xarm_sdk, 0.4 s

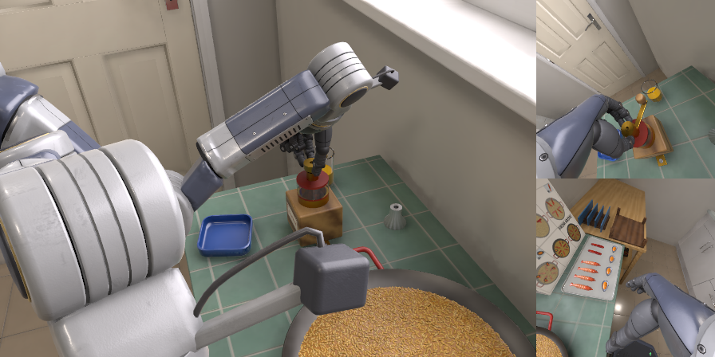R 458 -258 279, 26 18 -95, -2 -98 -19, 96, tips 15 -12 123, 21 106 124, 4 106 125, -13 107 122, -28 104 102. L 536 348 154, 0 -1 -100, 41 -91 1, 21, tips 13 -29 124, 24 -65 125, 6 -64 124, -10 -43 56, -22 -41 51. Base. Camera 481 -351 633, -3 81 -58, 100 -3 -8
right.set_servo_cartesian([458.1, -257.7, 278.9, -168.6, -14.3, -3.9])
right.set_gripper_position(850)
right.move_thumb(14.9, -12.0, 123.1)
right.move_index(21.1, 105.6, 124.2)
right.move_middle(3.9, 106.3, 125.3)
right.move_ring(-12.6, 106.7, 121.6)
right.move_little(-28.1, 104.4, 102.2)
left.set_servo_cartesian([536.4, 347.7, 154.2, 179.6, 0.0, 24.0])
left.set_gripper_position(187)
left.move_thumb(12.8, -28.7, 123.9)
left.move_index(24.2, -65.2, 125.2)
left.move_middle(6.3, -64.3, 124.3)
left.move_ring(-10.3, -43.0, 55.8)
left.move_little(-22.2, -41.5, 50.6)
base.move(0.0, 0.0, 0.0)

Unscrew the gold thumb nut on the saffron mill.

right.set_servo_cartesian([458.4, -257.1, 279.1, -168.6, -14.3, -3.9])
left.set_servo_cartesian([538.8, 345.5, 154.7, 179.9, 0.0, 10.4])
left.set_gripper_position(271)
left.move_thumb(13.2, -23.2, 123.9)
left.move_index(24.2, -70.8, 125.3)
left.move_middle(6.2, -69.6, 124.8)
left.move_ring(-10.4, -43.1, 55.6)
left.move_little(-21.3, -41.1, 51.3)
base.move(-0.1, 0.1, 0.0)
